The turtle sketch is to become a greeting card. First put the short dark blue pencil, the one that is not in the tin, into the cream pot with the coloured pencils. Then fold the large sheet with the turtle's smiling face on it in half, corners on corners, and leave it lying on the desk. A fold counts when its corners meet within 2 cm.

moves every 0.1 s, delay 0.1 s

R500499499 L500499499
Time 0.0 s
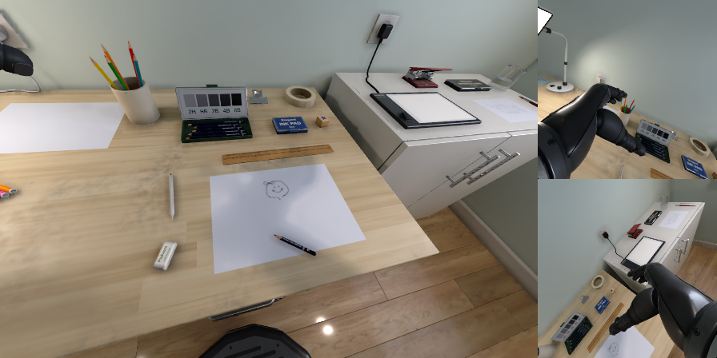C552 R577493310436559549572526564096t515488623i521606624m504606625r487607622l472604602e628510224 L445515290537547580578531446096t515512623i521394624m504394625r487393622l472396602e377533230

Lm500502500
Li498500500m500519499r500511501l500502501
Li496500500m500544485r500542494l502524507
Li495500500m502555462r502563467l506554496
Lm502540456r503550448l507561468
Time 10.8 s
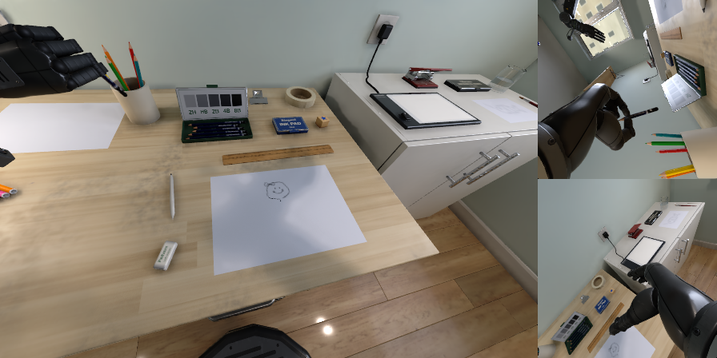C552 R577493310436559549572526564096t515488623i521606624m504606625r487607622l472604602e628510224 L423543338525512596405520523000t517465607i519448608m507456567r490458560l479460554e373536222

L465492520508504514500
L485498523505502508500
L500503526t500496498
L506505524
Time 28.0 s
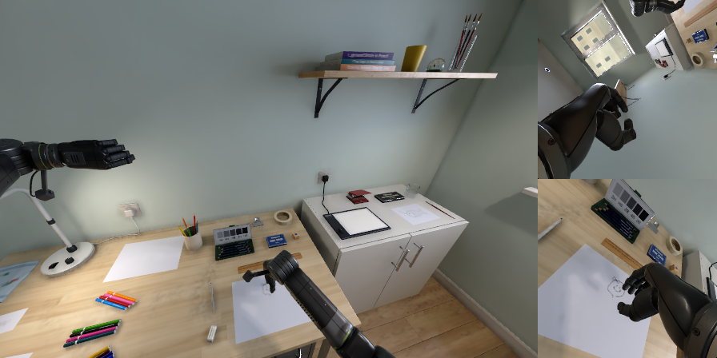C529 R500674352503599487474514596025t515527624i521567625m504566625r488568622l472570609e559639279 L391554379534512593406496534006t517468606i518438608m507457574r490460566l479461560e391553280

R502528497500501500500e503502496
R502524497e504501499
R502517498
R501512499
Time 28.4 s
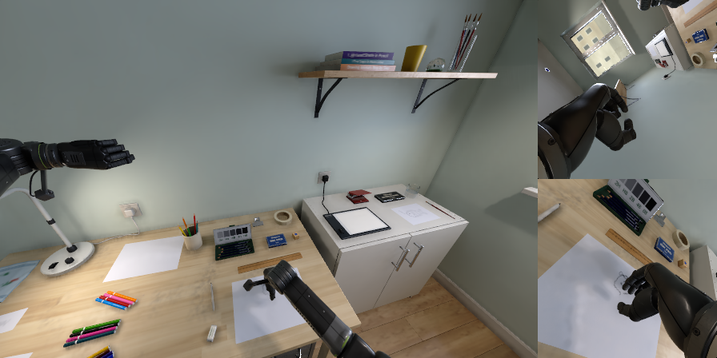C529 R500686350504599486476514596025t515527624i521567625m504566625r488568622l472570609e560639277 L391554379534512593406496534006t517468606i518438608m507457574r490460566l479461560e391553280

R500510499
R500507499
R501502499
R502502494m500501500
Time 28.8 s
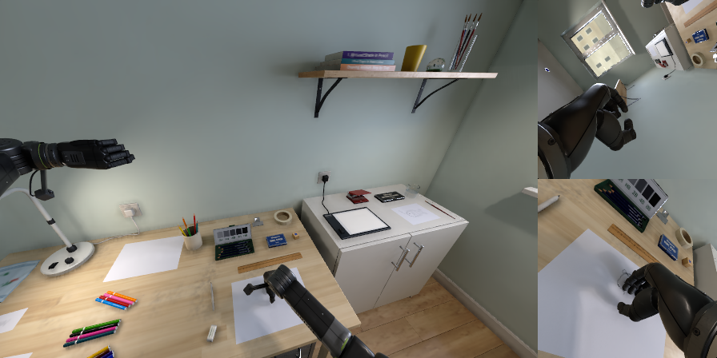C529 R500690351503599487476514596024t515527624i521566625m504566625r488568622l472570609e559640277 L391553379534512593406496534006t517468606i518438608m507457574r490460566l479461560e391553280

R504502487
R506502480
R508502474
R509502472499499499500
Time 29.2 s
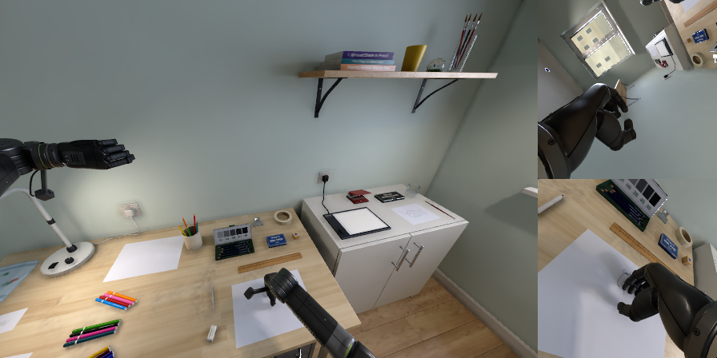C529 R501690347503599487476513596025t515527624i521567625m504567625r488568622l472570609e562641273 L391554379534512593406496534006t517468606i518438608m507457574r490460566l479461560e391553280

R509502472
R508502471
R508502471499500500500
R509502471
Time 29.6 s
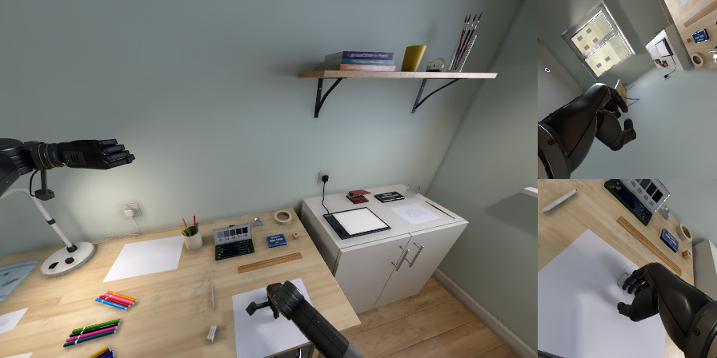C529 R503690338503599487475513596026t515527624i521567625m504567625r488568622l472570609e566642266 L391553379534512593406496534006t517468606i518438608m507457574r490460566l479461560e391553280

R509502472
R507502475
R506502479
R504502487
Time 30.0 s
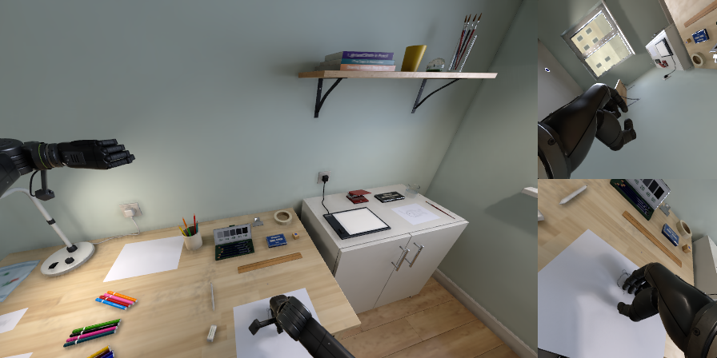C529 R506690326503599488475513596026t515527624i521567625m504567625r488568622l472570609e571643257 L391553380534512593406496534006t517468606i518438608m507457574r490460566l479461560e391553280

R503502493
Ri501499501
hold
hold
R503502491
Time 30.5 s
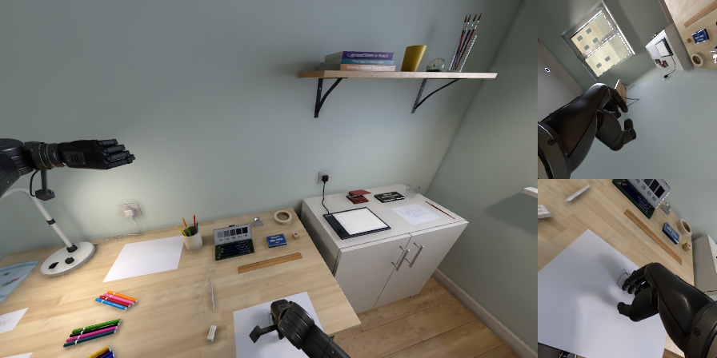C529 R507690324503599487475513596025t515527624i521566626m504567625r488568622l472570609e572643255 L391554380534512593406496534006t517468606i518438608m507457574r490460566l479461560e391553280

R505502485
R506502480i499500499e510498489
R507502479
R507502479i499501499
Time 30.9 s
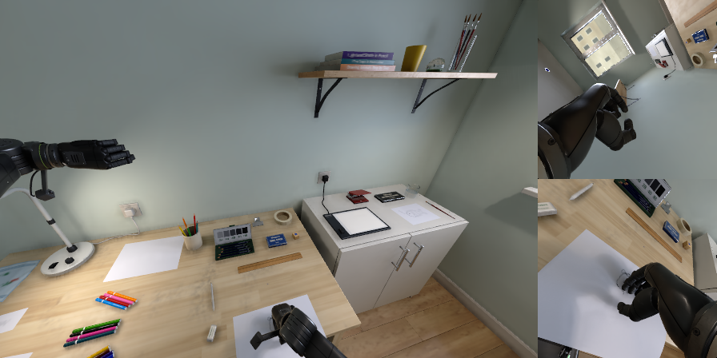C529 R508690319503599487475513596025t515527624i522566626m504567625r488568622l472570609e575642252 L391554380534512593406496534006t517468606i518438608m507457574r490460566l479461560e392553280

R506502482501500500500i500501500
R505503486507500501500
R504504491513500503500
R503505493517500504500
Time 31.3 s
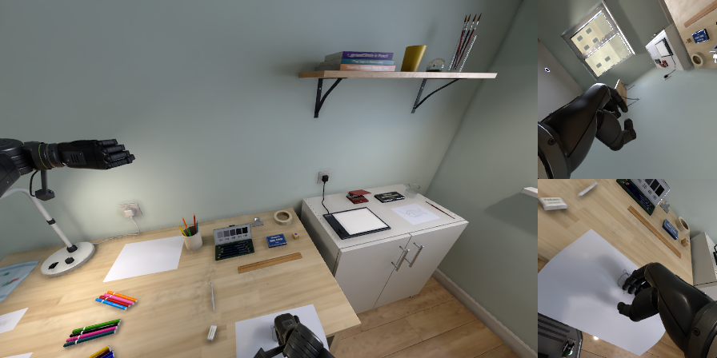C529 R510690313502600492475509597025t515527624i521567625m504567625r488568622l472570609e578641246 L391554380534512593406496534006t517468606i518438608m507457574r490460566l479461560e391553280

R503505493518500505500
R503505493519500505500
R502505495519500504500
R502505495519500504500
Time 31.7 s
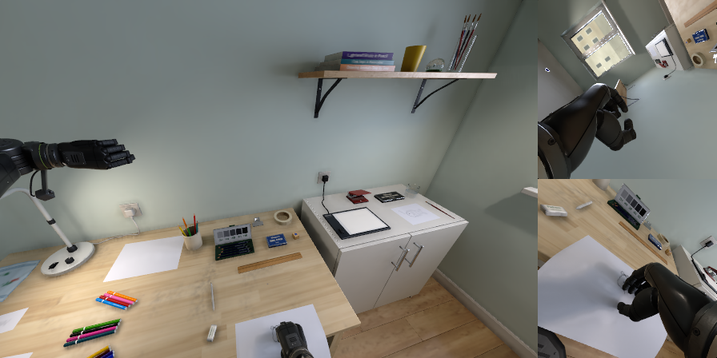C529 R510691312496599514475486596026t515527624i521567625m504567625r488568622l472570609e582639233 L391553380534512593406496534006t517468606i518438608m507457574r490460566l479461560e391553280

R502505496519500505500e487494466
R502505496518500505500e483494468
R502506496517500504500m500499500e485496477
R502506496516500504500e495499492
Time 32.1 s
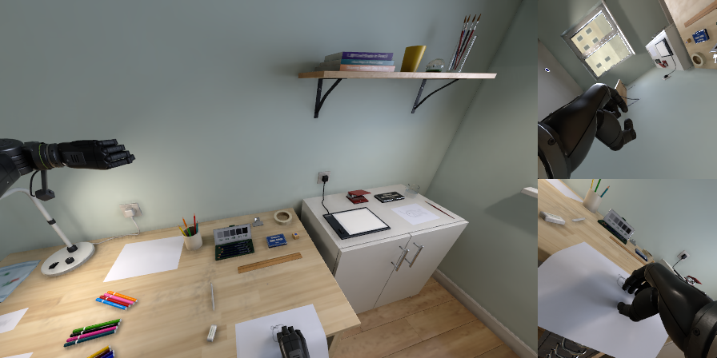C529 R510693312489590542478456587026t515527624i521567625m504567625r488568622l472570609e577636219 L391553380534512593406495534006t517468606i518438608m507457574r490460566l479461560e391553281

R501507497517500505500e506502508
R501506498518500505500m500497500
R501505498518500505500
R501503499512499504500m500496500
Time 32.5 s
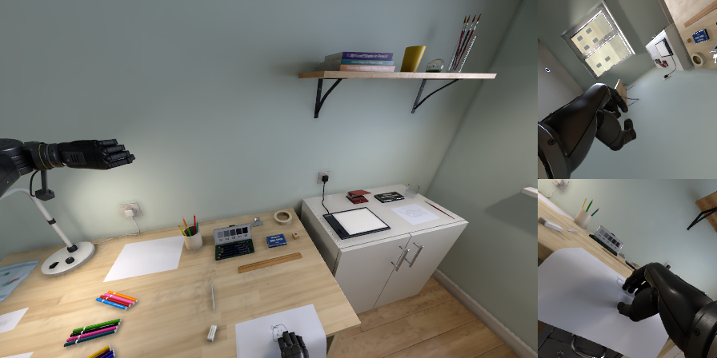C529 R510694311485578560481438576027t515527624i521567625m504569626r488568622l472570609e578637221 L391553380534512593406496534006t517468606i518438608m507457574r490460566l479461560e392553281

R501502500506499502500i500499500m500496499
Rm500496499
Rt500501500m500495499r500499500l500499500
Rt500502500m500497499r500494500l500494500
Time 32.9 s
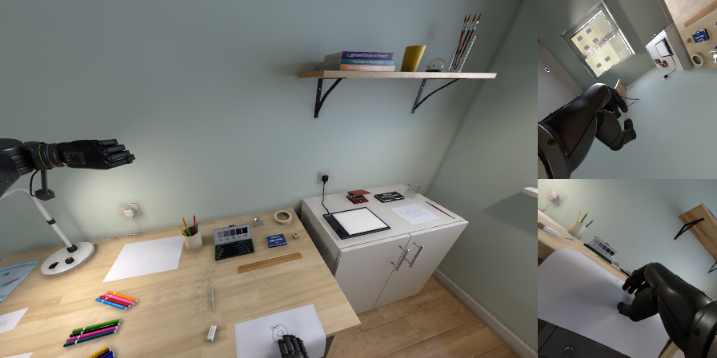C529 R510695311481568571483426566026t515527624i521567625m504568626r488568622l472570609e579638226 L391553380534512593406495534006t517468606i518438608m507457574r490460566l479461560e391553280

R501500501t500506499i500497500m500496499
Rt500507498i500496499r500495500l500495500
hold
Rt500505499m500496499r500497500l500498500
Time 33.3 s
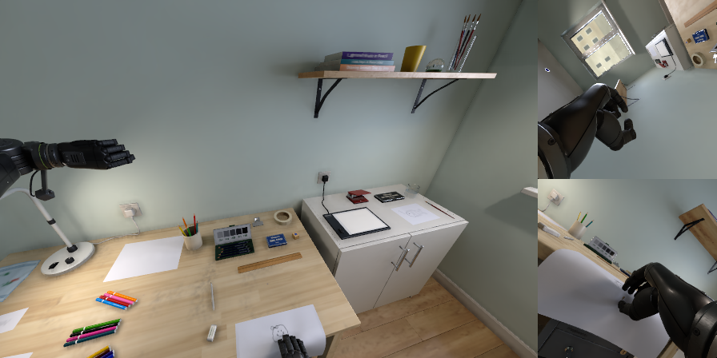C529 R510695311481568571483426566021t515530624i521566625m504567626r488563622l472564609e580638226 L391553380534512593406495534006t517468606i518438608m507457574r490460566l479461560e391553281

R501500500
hold
R501499500i500497500
R501499499t501504499m500496499
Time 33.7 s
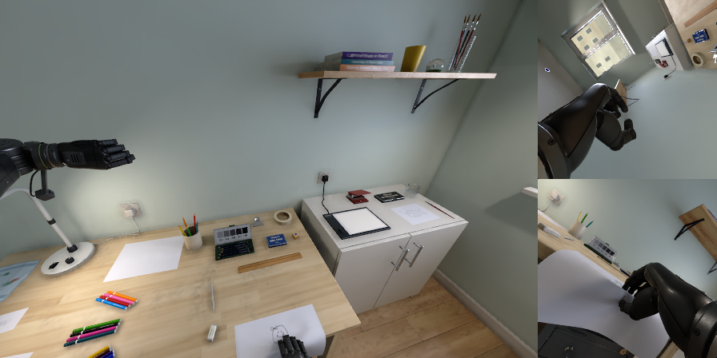C529 R510694311481568571483427566018t515532623i521565625m504566626r487562622l472562609e580638226 L391553380534512593406495534006t517468606i518438608m507457574r490460566l479461560e391553281

R502499499
R502498499i500497499r500497499l500499500
R502497498t500502500m500497499
R502497497
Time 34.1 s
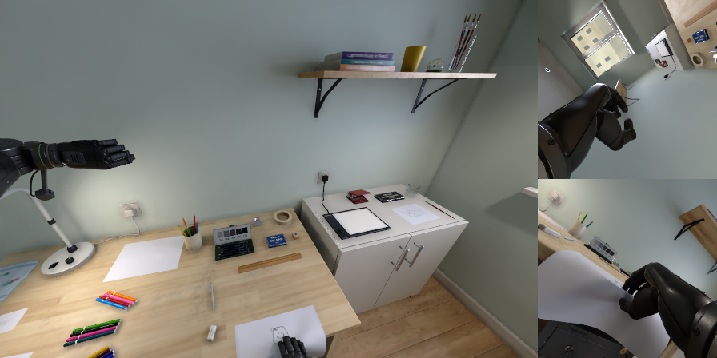C529 R510694310481568571483427566013t515535623i521563625m504564625r487560622l472562609e580637225 L391553380534512593406495534006t517468606i518438608m507457574r490460566l479461560e391553281

R502497497l500499500
R502495496t500502500i500499500m500499500r500499500
R502493495
R503492493i500499500m500499500r500499500l500499500
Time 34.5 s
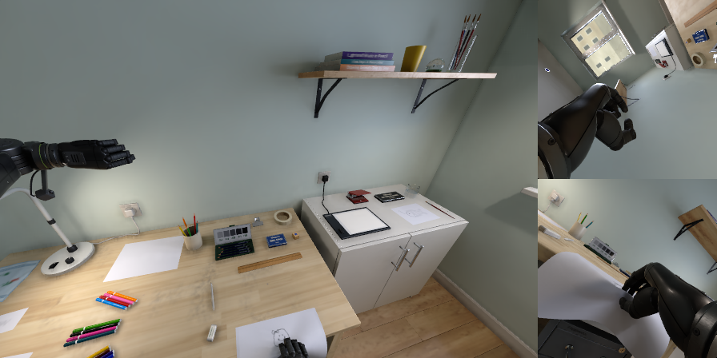C529 R511693309481568571483427566010t515537623i521561624m504561625r487558621l472560609e581637224 L391553380534512593406495534006t517468606i518438608m507457574r490460566l479461560e391553281

R503491492t500502500i500498500m500498500r500499500l500498500
R503489490r500499500
R503488489i500498500r500498500
R503491491t500502499i500498500m500498500l500499500
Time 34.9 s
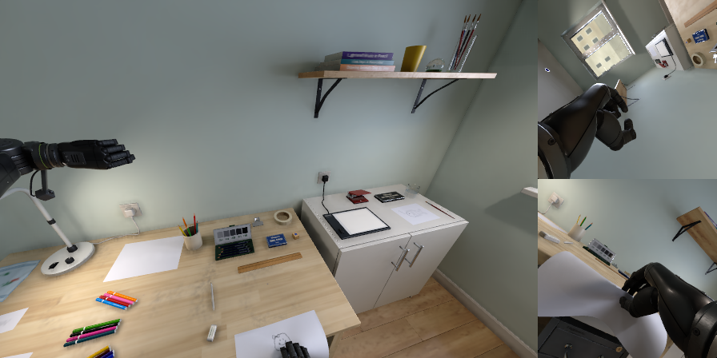C529 R512689305481568571483427566006t516538623i521559624m504560625r487557621l472559609e583635220 L391553380534512593406495534006t517468606i518438608m507457574r490460566l479461560e391553281

R502495496r500498500l500499500
Ri500498500l500498500
Rt500501500
hold
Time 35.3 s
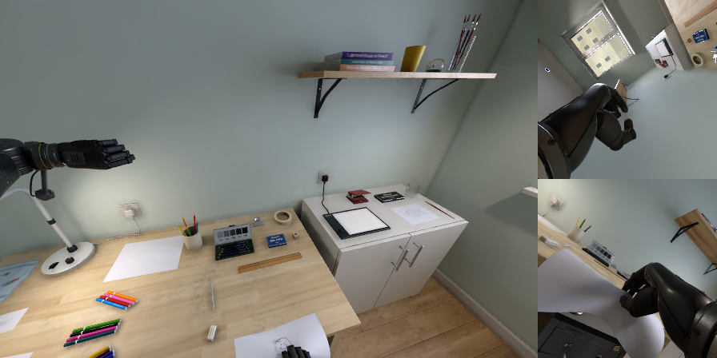C529 R512687303481568571483427566003t516540622i521558624m504558625r487555621l472557609e585633219 L391553380534512593406495534006t517468606i518438608m507457574r490460566l479461560e391553281

Rt500501500m500499500r500499500
Ri500499500
R500500500t500501500
Rt500502500r500499500l501499500
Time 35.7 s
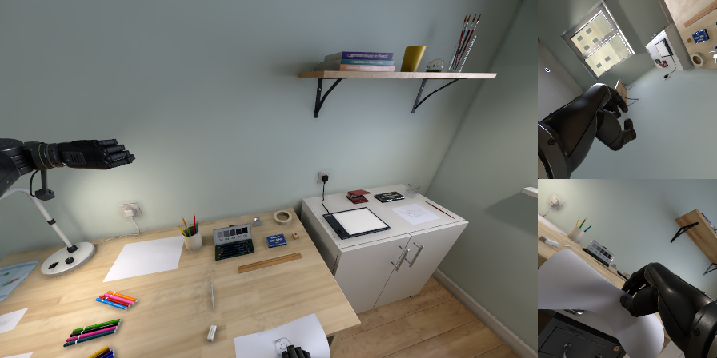C529 R512687303481568571483427566002t516540622i521557625m504557625r487554621l472556609e585633219 L391553380534512593406495534006t517468606i518438608m507457574r490460566l479461560e391553281

Ri500499500m500499500
Rr500499500
Rt500502500i500498500m500498500r500499500l500499500
Rr500499500l500499500
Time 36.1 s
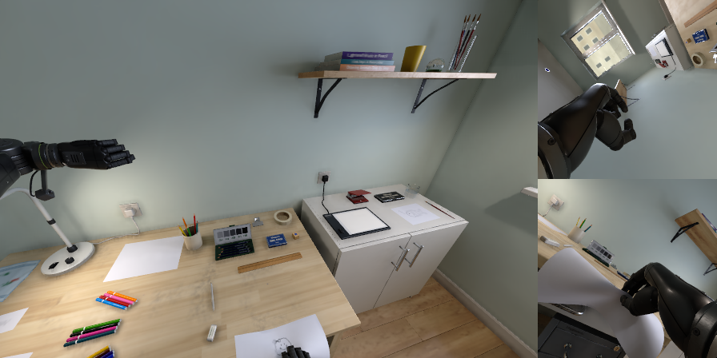C529 R512687303481568571483427566000t516542623i521556625m504556625r487553621l473555609e584633219 L391553380534512593406495534006t517468606i518438608m507457574r490460566l479461560e391553281

Ri500498499r500498500l500498500
Rt500503499i500498499m500498499
Rt500502500m500499500
Rt500501500l500499500
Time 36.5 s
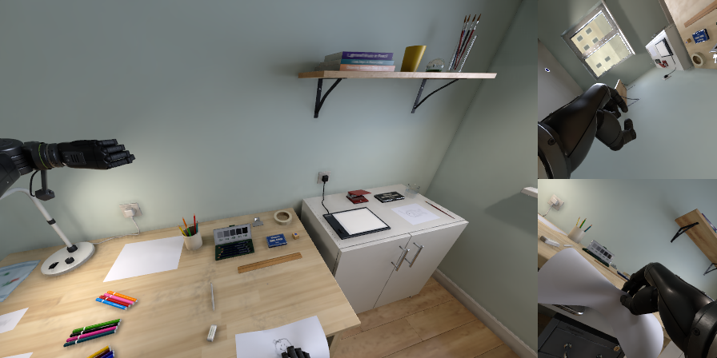C529 R512687303481568571483427566000t516542623i521555625m504555625r487551622l473553609e584633219 L391553380534512593406495534006t517468606i518438608m507457574r490460566l479461560e391553281

hold
Ri500499500r500499500
Rt500499500
hold
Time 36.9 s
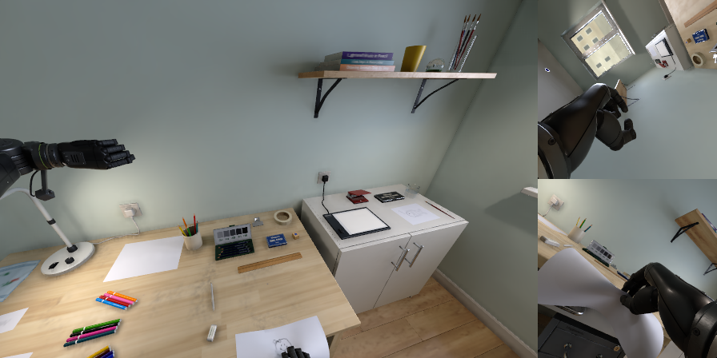C529 R512687303481568571483427566000t516542623i521556625m504555625r487551621l473553609e584633219 L391553380534512593406495534006t517468606i518438608m507457574r490460566l479461560e391553281

Rt500499500
Rt500499500
Ri500500501
Rt500499500
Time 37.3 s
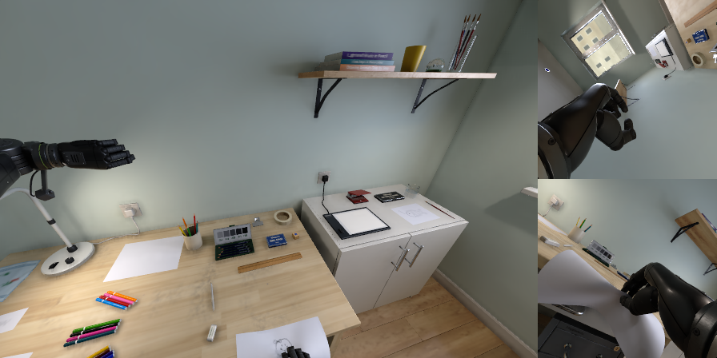C529 R512687303481568571483427566000t516540624i521555625m504554625r487550621l473552609e584633219 L391553380534512593406495534006t517468606i518438608m507457574r490460566l479461560e391553281

hold
hold
Rl500499500
hold
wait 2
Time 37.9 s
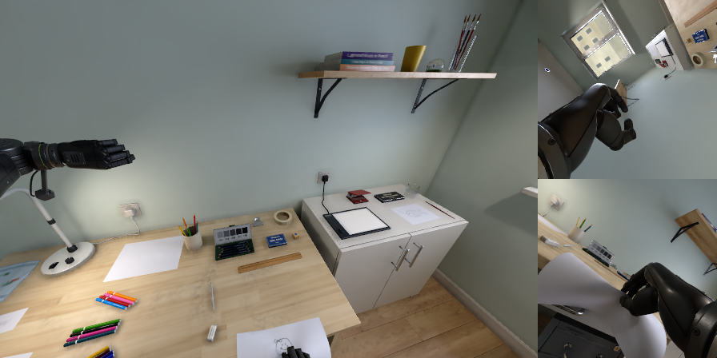C529 R512687303481568571483427566001t515539624i521555626m504554625r487550621l472552609e584633219 L391553380534512593406495534006t517468606i518438608m507457574r490460566l479461560e391553281

hold
R501489499501500500500e500497493
R501478499502500501500
R500469499503500501500
R500464502
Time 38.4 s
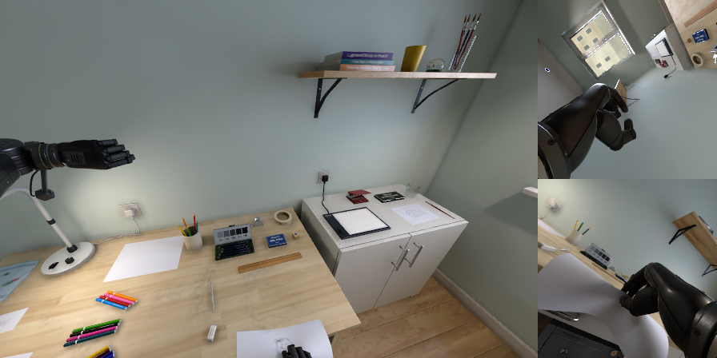C529 R512681303481567572483425564001t515539624i521555626m504554625r487550621l472552609e585632216 L391553380534512593406495534006t517468606i518438608m507457574r490460566l479461560e391553281

R499460506
R498458510501500501500
R497461516e491498489
R495469522
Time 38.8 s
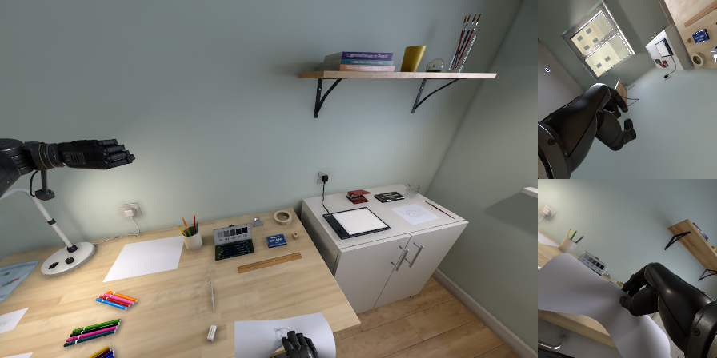C529 R511665306480565573484424563001t515539624i521555626m504554625r487550621l472552609e586629212 L391553380534512593406495534006t517468606i518438608m507457574r490460566l479461560e391553281

R493481531
R491490538
R490497544e482521531
R489500545e485521538
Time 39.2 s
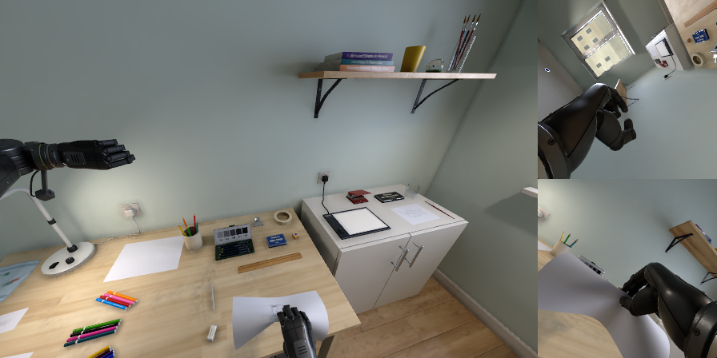C529 R508658319480565573484424563001t515539624i521555626m504554625r487550621l472552609e578633213 L391553380534512593406495534006t517468606i518438608m507457574r490460566l479461560e391553281

R489501546e490519545
R490500545e492516547
R490500545e490512545
R490501543e485510540
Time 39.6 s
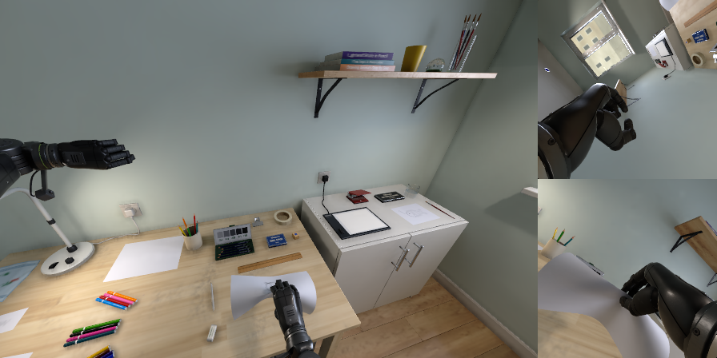C529 R503659338480565573484424563001t515539624i521555626m504554625r487550621l472552609e573641230 L391553380533512593406495534006t517468606i518438608m507457574r490460566l479461560e391553280

R492505536e486506532
R494510527e493503529
R497517515e500501523
R500523505e502500513
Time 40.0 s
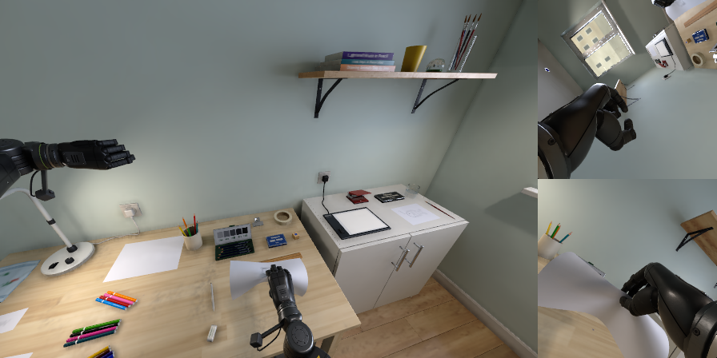C529 R499662352480565573484424563001t515539624i521555626m504554625r487550621l472552609e568644244 L391554380534512593406496534006t517468606i518438608m507457574r490460566l479461560e391553280

R502526497e501500504
R503525493e502499501
R503523488
R504520486
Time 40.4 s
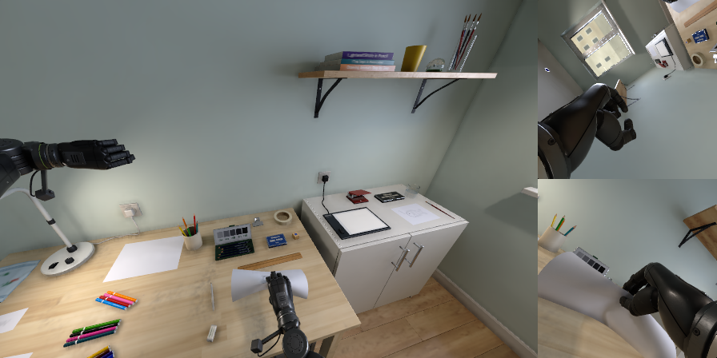C529 R499671352480565573484424563001t515539624i521555626m504554625r487550621l472552609e569644248 L391554380534512593406495534006t517468606i518438608m507457574r490460566l479461560e391553280

R505518484
R506516482
R506513480
R506512480
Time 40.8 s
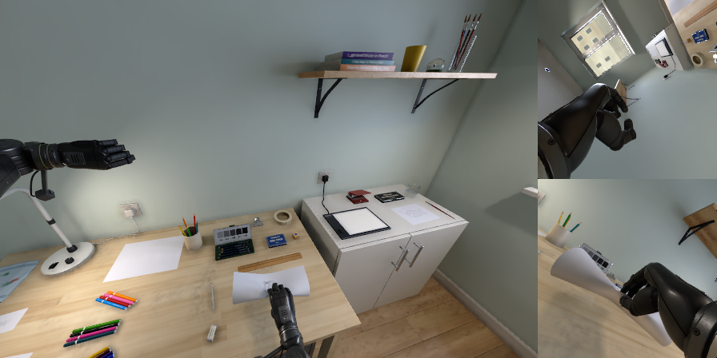C529 R501680344480565573484424563001t515539624i521555626m504554625r487550621l472552609e572643246 L391554380534512593406496534006t517468606i518438608m507457574r490460566l479461560e391553280

R505510481
R505509482
R503505488
hold
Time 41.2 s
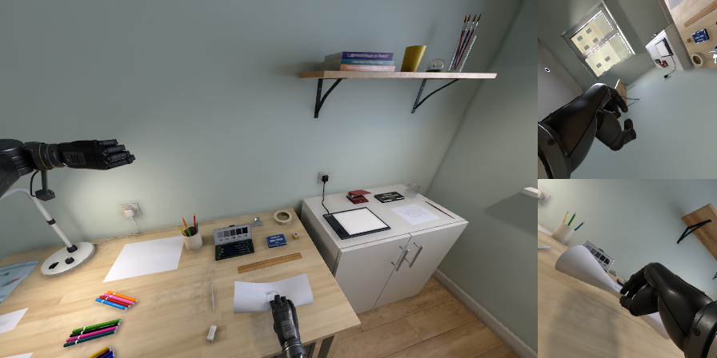C529 R503684337480565573484424563001t515539624i521555626m504554625r487550621l472552609e575642243 L391554380534512593406496534006t517468606i518438608m507457574r490460566l479461560e391553280

hold
hold
R501499500
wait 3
R502506497
R502511495
